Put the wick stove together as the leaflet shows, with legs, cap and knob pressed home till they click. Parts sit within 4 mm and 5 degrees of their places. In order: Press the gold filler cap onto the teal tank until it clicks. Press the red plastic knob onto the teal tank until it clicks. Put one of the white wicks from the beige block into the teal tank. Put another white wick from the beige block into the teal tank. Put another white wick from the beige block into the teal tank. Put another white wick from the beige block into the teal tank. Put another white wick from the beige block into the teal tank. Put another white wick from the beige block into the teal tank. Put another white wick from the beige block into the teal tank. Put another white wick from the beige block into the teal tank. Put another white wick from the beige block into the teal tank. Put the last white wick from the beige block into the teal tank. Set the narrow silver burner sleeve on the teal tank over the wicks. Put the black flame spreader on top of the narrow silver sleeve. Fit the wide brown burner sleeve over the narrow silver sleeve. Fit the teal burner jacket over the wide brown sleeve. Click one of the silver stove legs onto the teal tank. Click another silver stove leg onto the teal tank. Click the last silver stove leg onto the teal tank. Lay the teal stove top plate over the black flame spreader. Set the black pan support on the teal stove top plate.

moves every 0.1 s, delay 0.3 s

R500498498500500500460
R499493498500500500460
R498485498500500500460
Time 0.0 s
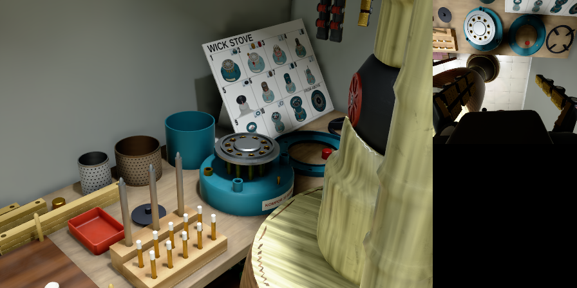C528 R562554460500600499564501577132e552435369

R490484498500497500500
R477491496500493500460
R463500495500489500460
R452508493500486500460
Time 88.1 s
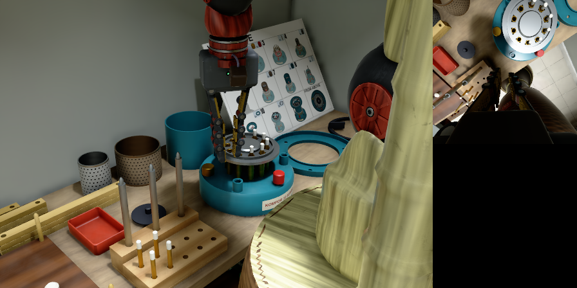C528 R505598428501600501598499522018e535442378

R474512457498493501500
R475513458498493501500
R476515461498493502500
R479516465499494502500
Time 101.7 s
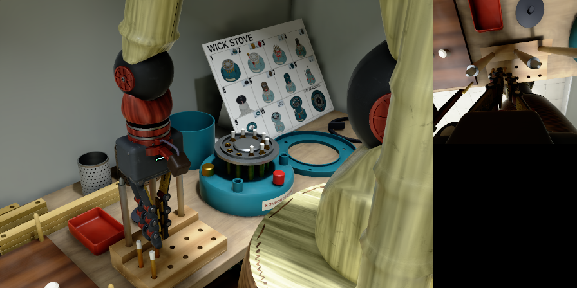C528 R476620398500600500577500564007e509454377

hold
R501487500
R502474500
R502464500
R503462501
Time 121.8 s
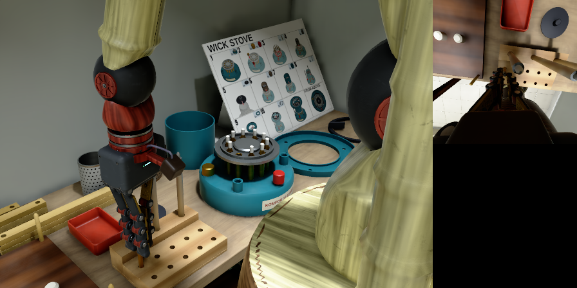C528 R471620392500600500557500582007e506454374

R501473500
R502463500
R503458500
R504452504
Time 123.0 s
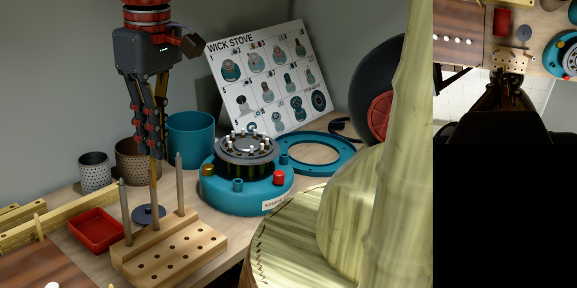C528 R479579404499600499557502582006e538437360

R533493545
R533500545502500499500
R533507544
R533514542
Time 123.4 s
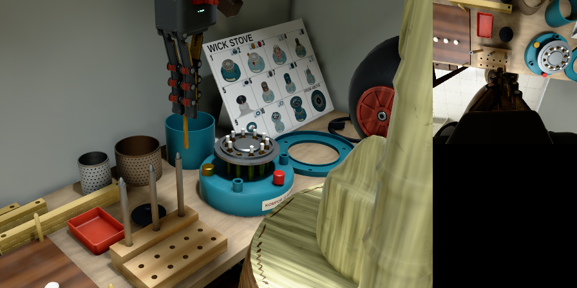C528 R491571421499600499557502582006e543435359

R531519541
R528525537
R525528531
R518525521
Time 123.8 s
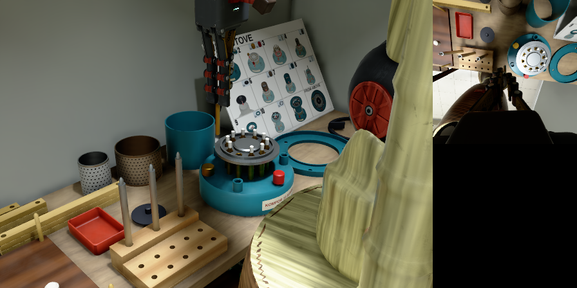C528 R505575440498600499557502582006e541437368

R510518512
R505509504
hold
hold
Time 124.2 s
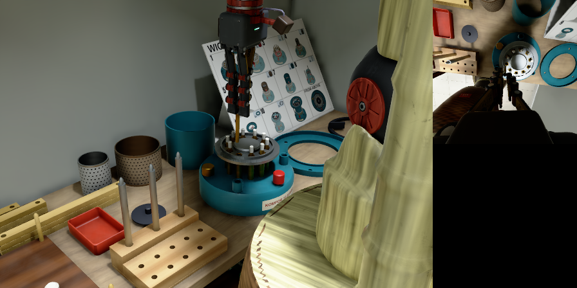C528 R513586452499600499557501582006e539441382

R500499499
hold
hold
hold
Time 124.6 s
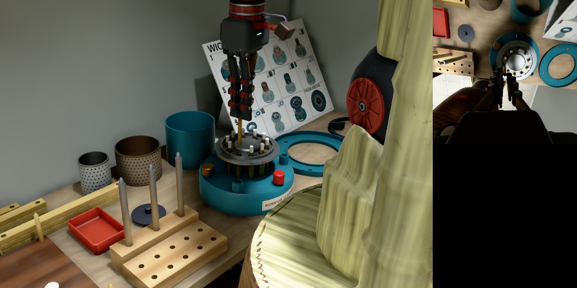C528 R514588452499600500557500582006e538442385

hold
R500499498
hold
R500498499
hold
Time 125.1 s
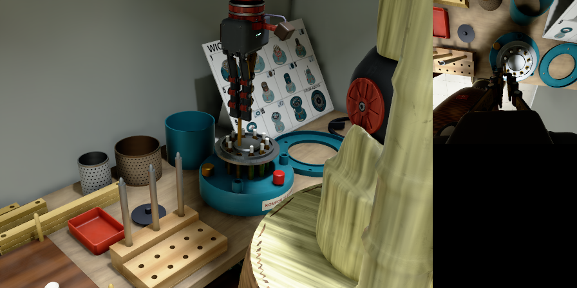C528 R514588452499600500557500582006e538442385

R500502499
R501509498
R501512499
R500509499
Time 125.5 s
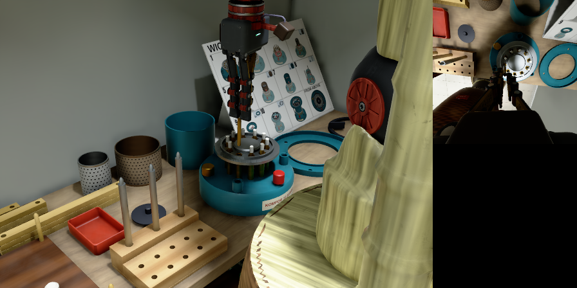C528 R514588452499600500557500582006e538442385

R500507499
R501507498
R501513498
R500522499
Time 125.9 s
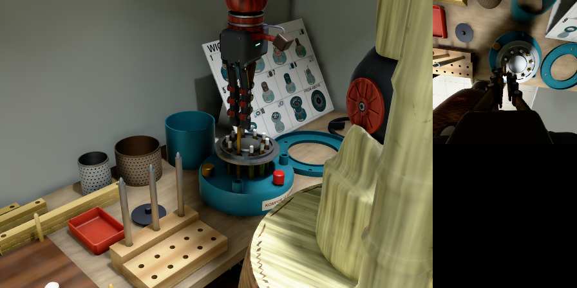C528 R513593452499600500557500582006e537444388

R500526500
R500523499
R501515499501500501510
R501506498501500500507
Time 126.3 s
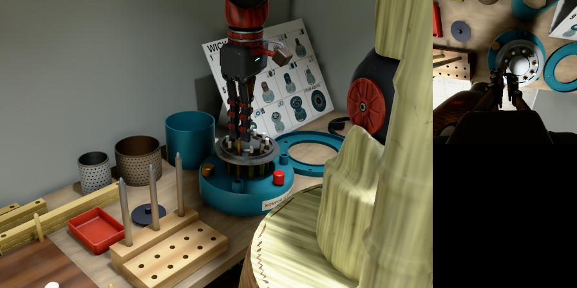C528 R514601452499600500557500582006e535447393

R500501498
R500499499500500500500
hold
hold
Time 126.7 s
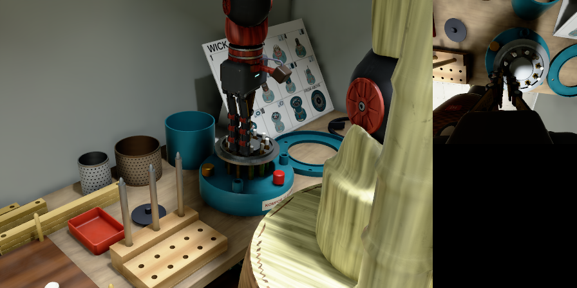C528 R514607452499600500557500582008e534450398

hold
hold
hold
hold
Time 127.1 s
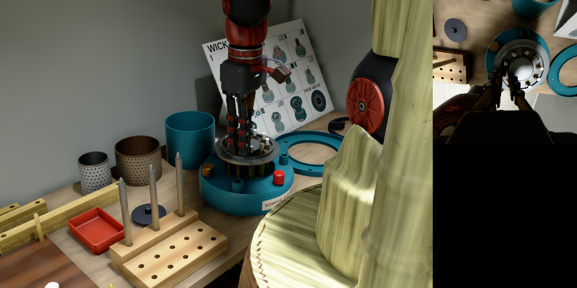C528 R514607452499600500557500582014e534451398

hold
R501498498
hold
R500498498
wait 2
R500489499500500500540
R499479499500500500540
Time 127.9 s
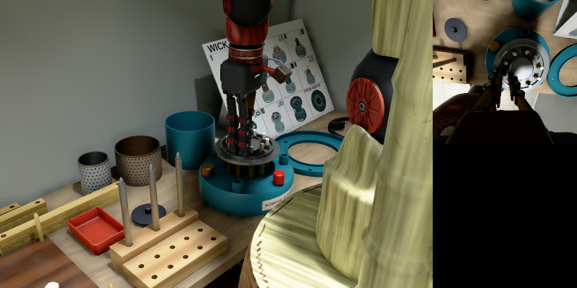C528 R514607452499600500557500582014e534450398

R492475500500503500540
R483478500500506500540
R468484503500510500540
R456491505500514500540
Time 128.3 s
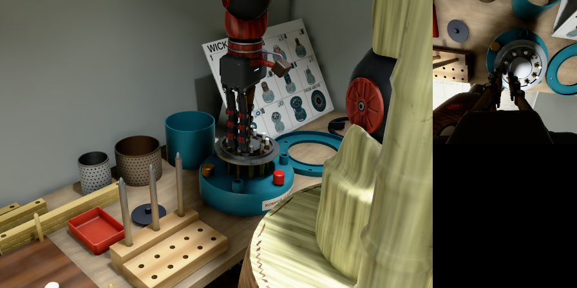C528 R513603452499600500557500582014e535448395

R450495506499517500540
R450498505499517501540
R450501504500517501536
R451503504500517501500
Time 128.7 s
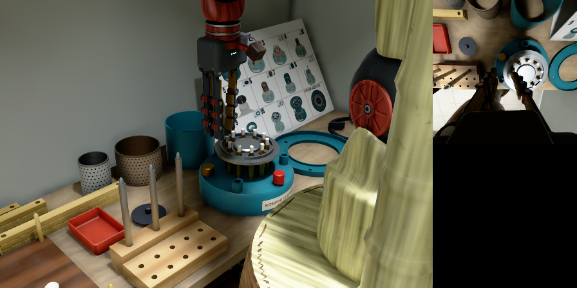C528 R504597453500600500566500575036e530447392

R450504505500517501500
R450505505500517501500
R451507505500517502500
R451508505500517502500
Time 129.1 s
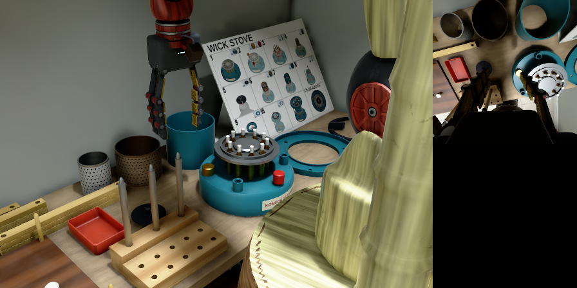C528 R479597456501600500585499553076e519451396

R451509505500517501500
R452510505500517501500
R455512505500515501500
R460512505500514502500
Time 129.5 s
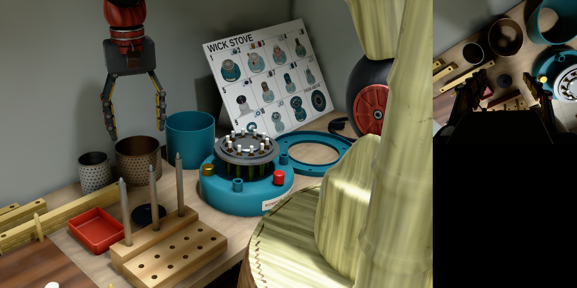C528 R457600458501600500596500529085e507459401

R472512503500510502500
R484511502500506501500
R494506501
hold
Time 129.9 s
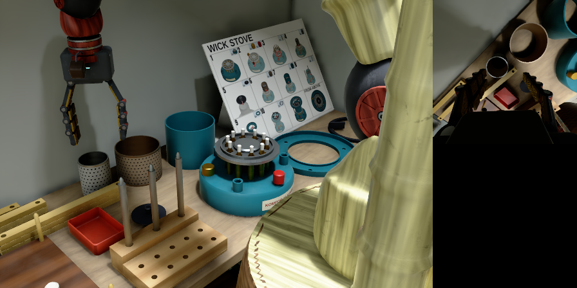C528 R437606461501600499600499506085e494468405

hold
hold
hold
hold
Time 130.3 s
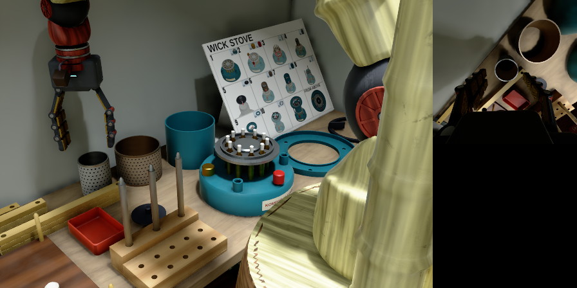C528 R432609461501600499600499501085e491472407

hold
R502499501
hold
hold
hold
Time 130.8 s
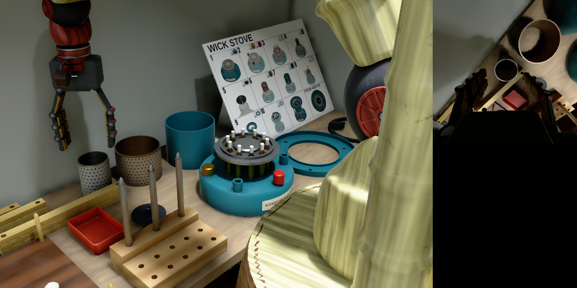C528 R432609461500600499600500501085e491472407

R502507500
R503515501
R504522501
R502522501501500501500
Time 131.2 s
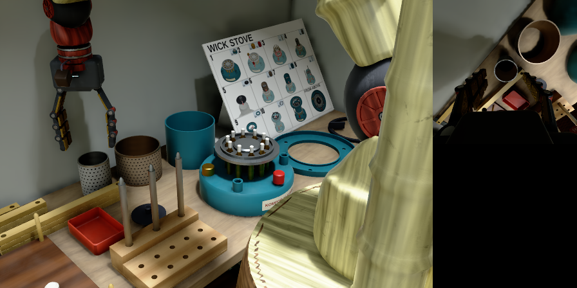C528 R432610462500600500600500501085e491472407

R502519500
R501514499501500500468
R501507500
R501502499
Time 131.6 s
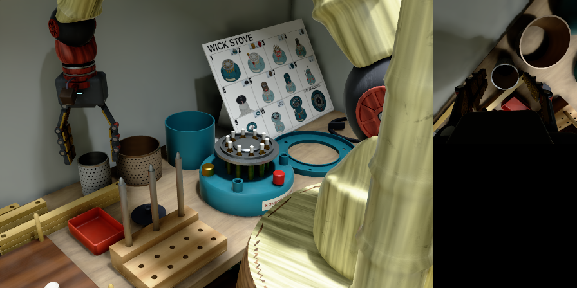C528 R433620462500600500600500501085e489477410

R501499500
hold
hold
hold
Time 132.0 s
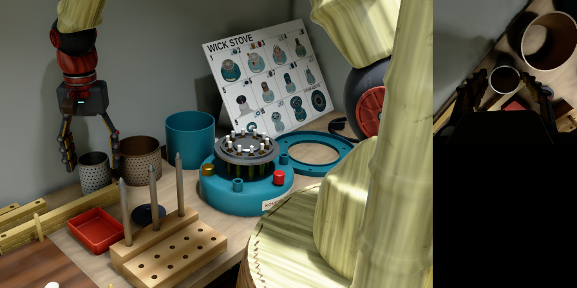C528 R433623462500600500600500501079e488479410

hold
hold
R501486499
R501473499
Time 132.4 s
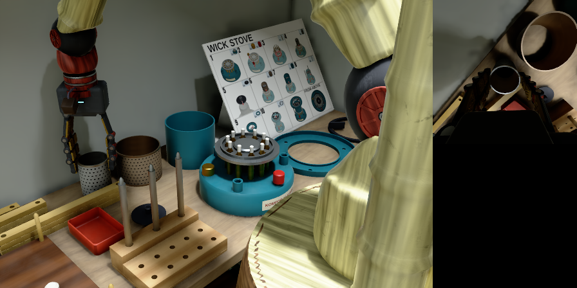C528 R433623462500600500600500501065e488479411

R502464499
R505464497499500500500
R513466491
R524469484
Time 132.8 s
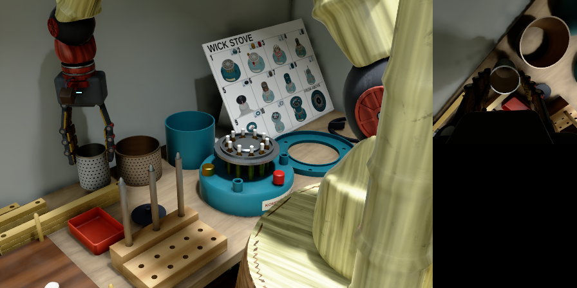C528 R433616462500600501600500501064e489476409

R536473478
R543475477
R548479480
R550481484
